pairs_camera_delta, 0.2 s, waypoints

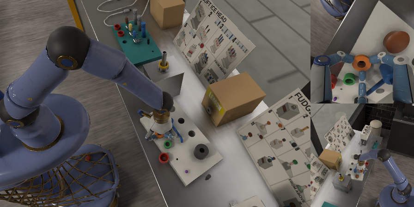R 21 131 892, -1 54 84, 83 -46 30, 37, tips 0 -29 132, 23 13 132, -22 13 132. Camera 847, 1 -54 -84

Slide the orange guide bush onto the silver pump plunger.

position x=+0 y=+2 z=+3 rotation rx=+0.1 ry=+0.1 rz=-0.1 grip=-15 thumb thumb_x=+0 thumb_y=+6 thumb_z=-2 index index_x=-10 index_y=-6 index_z=-5 middle middle_x=+9 middle_y=-6 middle_z=-5
